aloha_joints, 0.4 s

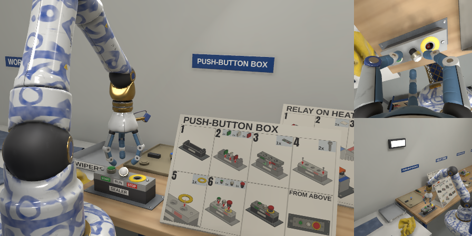R joints -23 22 -21 116 11 44 144, 460 38 119, 0 0 -100, -86 -52 0, 51, tips 0 -33 146, 29 17 147, -29 16 147. Torso joints 580. Base. Camera -380 -376 468, 93 28 -23, 29 -96 3
[-0.410, 0.389, -0.370, 2.022, 0.197, 0.769, 2.520, 0.36, 0.000, -0.033, 0.146, 0.029, 0.017, 0.147, -0.029, 0.016, 0.147, 0.580, 0.000, 0.000, 0.000]

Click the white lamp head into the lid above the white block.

[-0.409, 0.390, -0.370, 2.021, 0.197, 0.770, 2.519, 0.36, 0.000, -0.034, 0.146, 0.029, 0.016, 0.147, -0.029, 0.016, 0.147, 0.580, -0.056, 0.007, -0.002]
